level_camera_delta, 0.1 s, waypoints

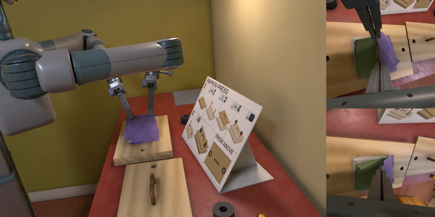R -118 437 1078, -16 89 -43, 3 -43 -90, 3. L -210 438 1074, 30 87 -39, 3 -42 -91, 2. Base. Camera 565, -5 36 93, 99 14 0

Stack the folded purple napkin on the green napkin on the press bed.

R498515517489499498497 L499516517493500500498 B500500500
